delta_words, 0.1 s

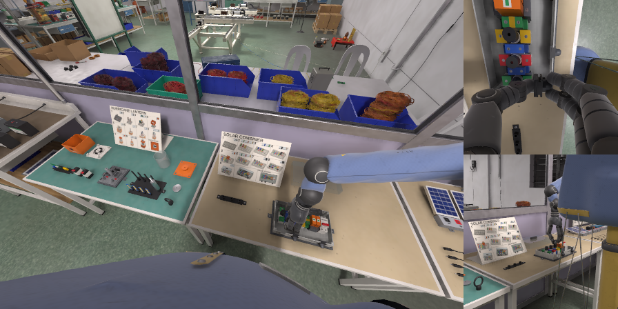R 277 773 233, 1 100 -5, -29 -5 -96, 18, tips 0 -21 175, 15 20 177, -15 19 177. Base. Camera 906, 0 77 64, 100 0 0

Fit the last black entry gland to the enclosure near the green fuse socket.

R left 14 down 29 near 29 ccw 2 close 15t500509497i500493498m500493498 B500500500
